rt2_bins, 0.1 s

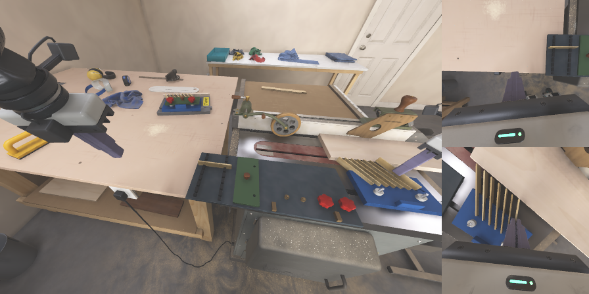R 461 -619 966, 7 3 -100, 36 -93 0, 3. L 408 260 1113, 31 0 -95, 0 -100 0, 0. Base. Head 0 44. Camera 152 0 1376, 72 0 -69, 0 -100 0

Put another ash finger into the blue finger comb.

0 127 128 127 128 128 128 254 128 128 128 128 128 128 254 128 128 128 128 128
